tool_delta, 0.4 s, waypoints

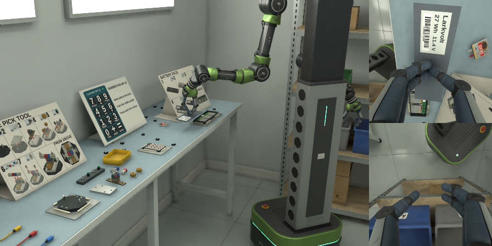R 1066 816 2489, 0 100 0, -93 0 38, 43, tips 0 -30 145, 12 29 147, -12 29 147. L 31 660 2239, -1 100 0, -91 0 42, 0, tips 0 6 144, 12 -8 146, -12 -8 146. Base. Camera 1632, 0 31 95, 100 0 0

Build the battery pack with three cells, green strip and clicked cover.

R500500500500500500501t500500500i500500500m500500500 L339428509501500500501t500493496i500505498m500506497 B500500500
